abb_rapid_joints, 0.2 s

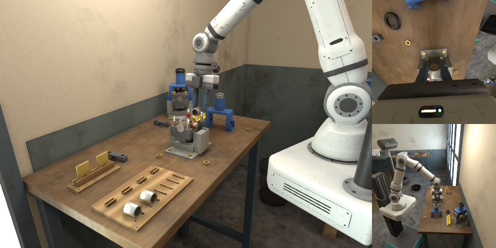R joints -25 17 117 14 47 83, 448 224 128, -7 16 -98, -92 -38 1, 29. Torso joints 484. Base. Camera -253 770 407, 77 -53 -36, -57 -82 -2
MoveAbsJ [-25.0,16.8,116.9,13.9,47.0,83.0], vmax, fine, tool0;
g_MoveTo 28.7;
Set_torso [484.3];
Set_base [0.0,0.0,0.0];

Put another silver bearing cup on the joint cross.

MoveAbsJ [-25.1,17.2,117.2,14.0,46.3,82.6], vmax, fine, tool0;
g_MoveTo 0.0;
Set_base [0.2,0.0,0.0];
